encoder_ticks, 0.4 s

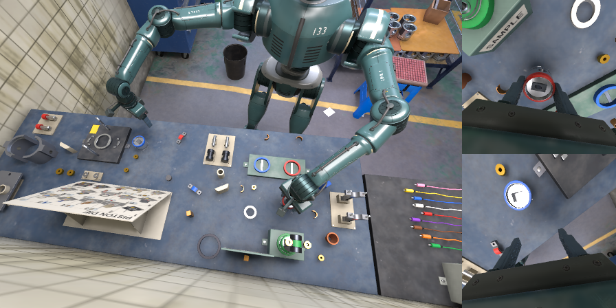R joints 95 64 -112 62 100 -76 10, 490 -543 922, -1 -1 -100, -25 -97 1, 76. L joints 93 20 -118 59 107 -69 0, 591 174 888, 0 1 -100, -58 -81 -1, 56. Torso joints 417. Base. Camera 814 56 1697, -37 -19 -91, -38 92 -4
3131,2780,777,2753,3181,1178,2167,76,3108,2271,701,2715,3265,1263,2045,56,417,0,0,2048

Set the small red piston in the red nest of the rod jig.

3134,2781,777,2754,3180,1175,2167,76,3276,2361,658,3015,3234,1278,2465,48,415,0,0,2048
